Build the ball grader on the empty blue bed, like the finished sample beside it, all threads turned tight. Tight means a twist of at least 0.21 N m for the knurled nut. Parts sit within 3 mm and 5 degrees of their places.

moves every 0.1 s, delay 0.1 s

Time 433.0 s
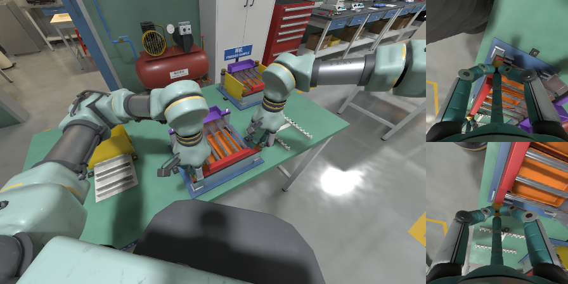C548 R541604342500600500478500598012t500487646i512507646m487507646e595525301 L487604312500600500402500519007t500511646i511494646m490494646e423564333

R500505499500567500500 L500505499500569500500t500501500
R501503499500575500500 L500505500500575500500
R502503499500577500500m500499501 L500505500500577500500m500499500
R502503499500578500500 L500505500500577500500t500501501
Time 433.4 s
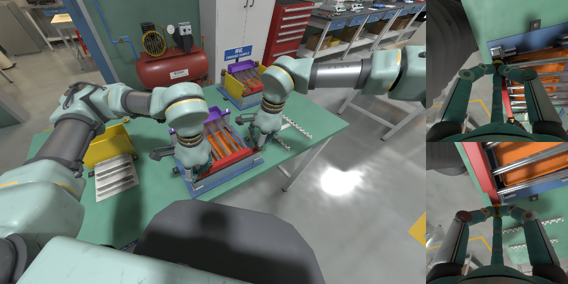C548 R541605343500600500553500585011t500487646i513505645m489508645e596528302 L487604313500600500445500584007t500511646i511494646m490495646e421557334

R501503499499578500500 L500505500500577500500m500499501
R501503499499578500500 L500505500500578500500t500501500m501500500
R501503499500578500500 L500505500500578500500t500501500
R501503498500577500500 L501505500500578500500
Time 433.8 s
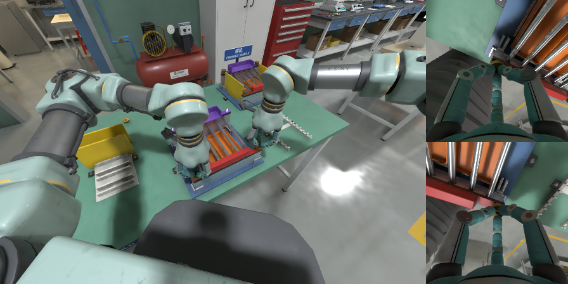C548 R541605343500600500597500524010t500487646i513505645m490507645e597530302 L487604313500600500519500598007t500511646i511493646m490495646e420551334

R501503498500577500500 L501504500500577500500
R501503498500577500500 L500504500500577500500
R501503498500578500500 L500504500500578499500
R501503498500578500500 L500504500500578499500
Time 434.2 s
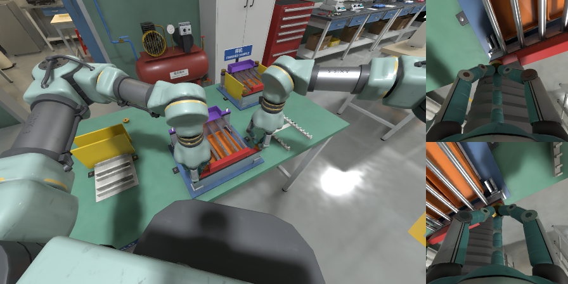C548 R541605343500600500574500432010t500487646i513505645m490507645e598533303 L486604313500600500592500539006t500511645i509493646m490495646e420542333

R501503498500578500500 L501504500500578499500
R501503498499578501500 L501504500500578500500
R501503498499578501500 L501504500500578500500
R500503498500577500500 L501504499500577500500
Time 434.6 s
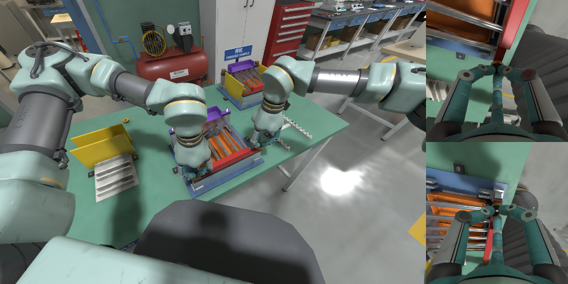C548 R541605343500600500506500400010t500486647i513504645m490507645e599536303 L486604313500600500593500464006t500511645i509493646m490495646e420537332

R500503498500577500500 L501504499500577500500
R500503498500577500500 L501504499500578500500
R500503498499578500500 L501504499500578500500
R500503498499578500500e501523502 L501504499499578500500
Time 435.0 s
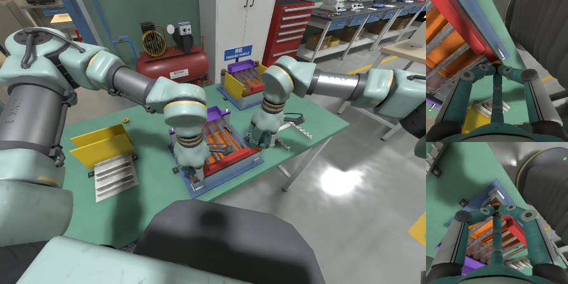C548 R541605343500600501420500440010t500486647i513504645m490506645e599541303 L486604313500600501521501402006t500511645i508493646m490496646e421530331

R500503498499578500500 L501504499499578500500
R500503498500578500500 L501504499499578500500
R500503498500577500500 L501504499500578500500
R500503498500564500500 L500504499500564500500
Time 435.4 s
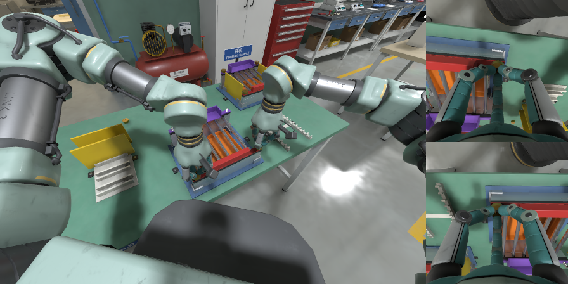C548 R541605343500600500403500523010t500486647i512504645m490506645e600548304 L486605313500600500438500421006t500511646i508494646m490496646e422525330

R500503498500541500500 L500504499500541500500
hold
R500503498499507500500 L500504499499507500500
hold
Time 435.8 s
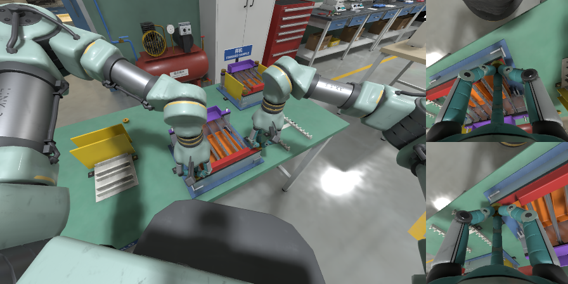C548 R541605343500600501417500556010t500487646i512505645m490507645e599550304 L486605313500600500415500447006t500511646i508494646m490496646e422523329

hold
hold
R500493499499476500500 L500494498500476500500
R500486499499451500500t500499500m498500501 L500486498500451500500m500498501
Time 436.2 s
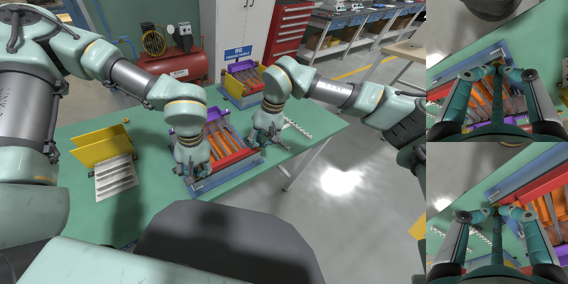C548 R541605342500600500415500552010t500487646i512506645m489507646e599550304 L486604313500600500417500444006t500511646i509494646m490496646e422523329

R500488499500431500500t500498500i501502501m498501501 L500489498500431500500t500502501i503499501m498498501
R499496498500424500500t500497500i502502501m498501500 L500496498500424500500t500503501m497498501
R500502497500422500500 L499503498500422500500i503498500
R500503499500422500500t500504500i497499500m503498500 L500503499500422500500t500499500i499500500m501500500
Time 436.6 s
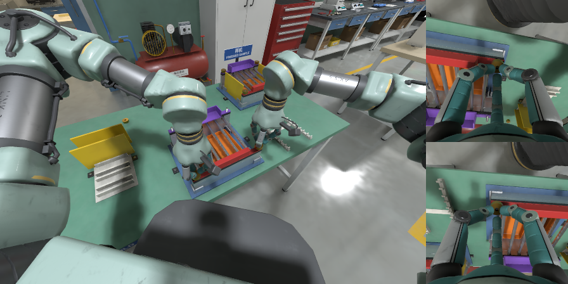C548 R541603342500600500404500473015t500484646i513508646m487508646e599543303 L486602312500600499485499401011t500514647i512493647m488493647e421526330

R500501499500422500500t500502500i499499500m501499500 L500501499501422500500i498501499m503501499
R500499499500422500500t500503500i498498500m502499500 L500500499500422500500i498501500m502501500
R500498499500422500500 L500499498500422500500m502501499
R500498499500422500500 L500499499500422500500i501500500m501500500
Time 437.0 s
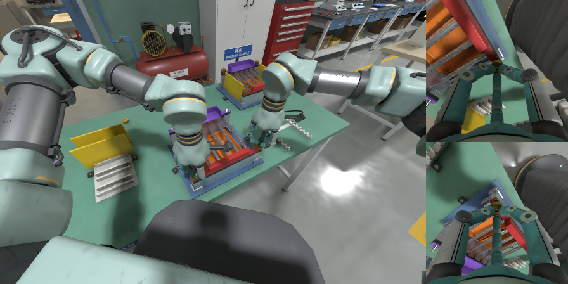C548 R541603342500600500461500408010t500487646i512506647m489506646e599538302 L486603312500600499567499426007t500512646i510494646m490494647e420532331

R500499499500422500500i499500500 L500499499500422500500i500501500m500500501
R500499499500422500500t500501500m501499500 L500499499500422500500m499500500e499513502
R500499499500422500500i499500500 L500499499500422500500
R500499498500422500500 L500499499500422501500
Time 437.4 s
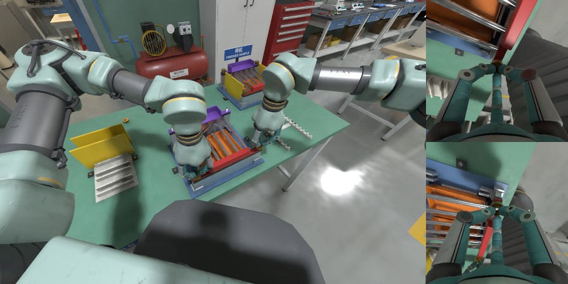C548 R541603342500600500547500412008t500488646i511506646m490506646e598534302 L486603312500600500600500506007t500512646i510495646m490494646e419537331

R500499499500422500500 L500499498500422501500
R500499499500422500500 L501499499500422500500
R501499499499422500500 L500499499500422500500
R500498499500422500500 L500499499500422500500
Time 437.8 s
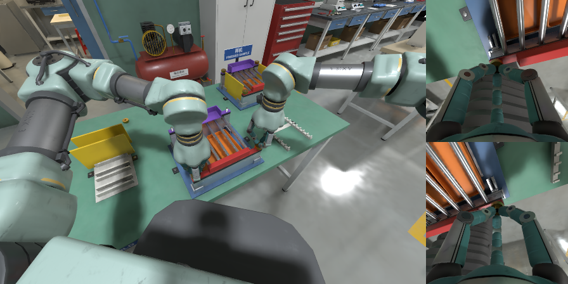C548 R541603342500600500598500481007t500489646i510506646m490506646e597530302 L486603312500600500558500582007t500512646i510495646m490494646e419543332

R500498499500422500500 L500499499500422501500
R500499499500422500500 L500499498500422501500
R500499498500422500500 L501499499500422500500
R500499499500422500500 L500499499500422500500
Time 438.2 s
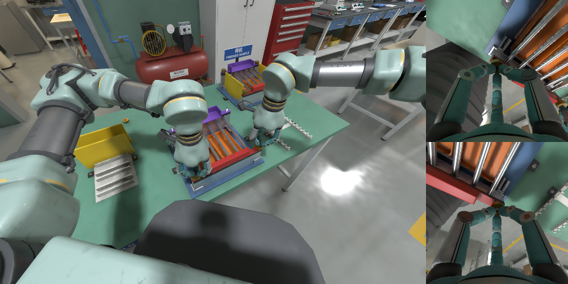C548 R541603342500600500576500565007t500489646i510506646m490506646e596527301 L486603312500600500473500596007t500512646i510495646m490494646e420550333

R500501499500422500500 L500502499500422500500
R500504499500430500500 L500504498500430500500
R500507499500471500500 L500507498500471500500
R500508499500519500500 L500507499500519500500
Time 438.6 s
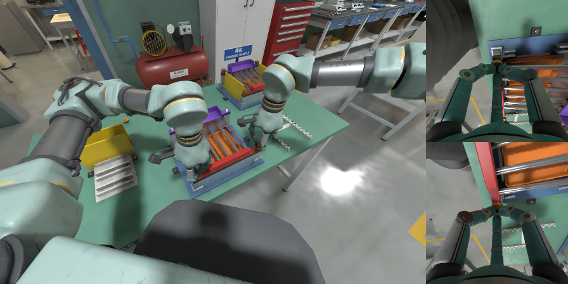C548 R541604342500600500511500599007t500489646i510506646m490506646e596526301 L486604312501600500414501551007t500512646i510495646m490494646e421557333

R500507498500556500500 L500506499500556500500
R501507499500573500500 L501506499500573500500i499500500m501500500
R501506499499578500500 L501506500500578500500
R501506499499579500500t500499501m500500501 L501506500500580500500
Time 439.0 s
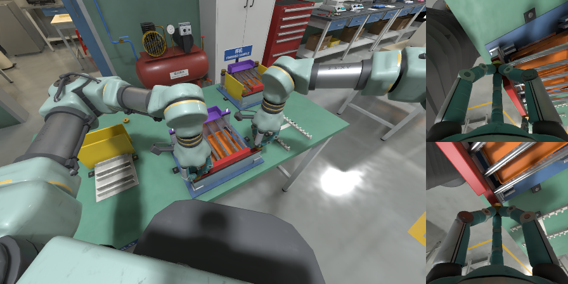C548 R541605343500600501564499577007t500489646i510507646m490506646e596528302 L486605313500600500456500590007t500512646i510495646m489495646e420553334

R501506499499579500500i499499501 L501505500500580500500
R501506498500580500500 L501505500500580500500
R501507498500580500500 L501505500500579500500
R501507498499580500500t500498501 L501505499500579500500
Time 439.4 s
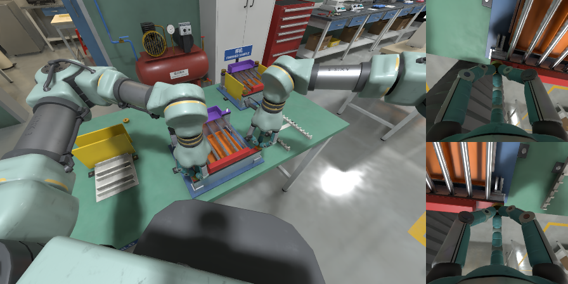C548 R541604343500600501599500488006t500489647i510506647m491506646e597531303 L486605313500600500552500585006t500511646i510494646m490495646e420544333

R501507498499579501500 L501505499500580500500
R500507498499579501500e503520503 L501505499500580500500
R500507498499579500500i499500500m499500501e503522503 L501505499500580500500
R500507498499580500500e502521503 L501505499499580500500
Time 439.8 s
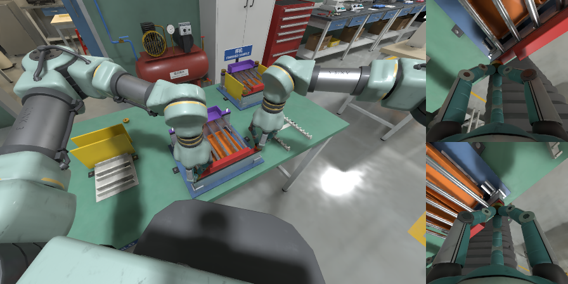C548 R541605343500600501553500415006t500489647i511505647m491506647e598535303 L486605313500600501599500513006t500511646i509493646m490495646e420537333

R500507498499580500500 L500505499499580500500
R500507498500580500500 L500505499499580500500
R500507498500580500500i498501500m498500500 L500505499500579500500
R500507498500579500500 L500505499500579500500
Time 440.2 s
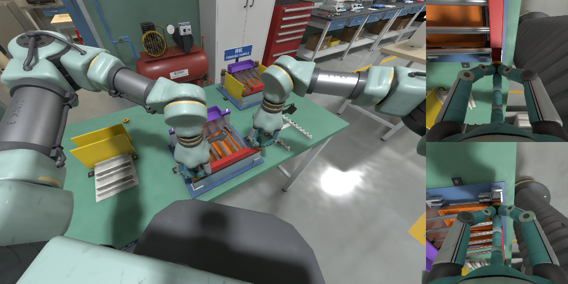C548 R541604343500600501477501403006t500489647i511505647m491505647e599539303 L486605313500600500579500439006t500511646i509493646m490495646e421532332

R500507498499579501500m497500501 L501505499499580500500
R500507498499579501500m498501501 L501505499499580500500
R500507498499580501500i498502500 L500505499499580500500
R500507498499580500500 L500505499500580500500
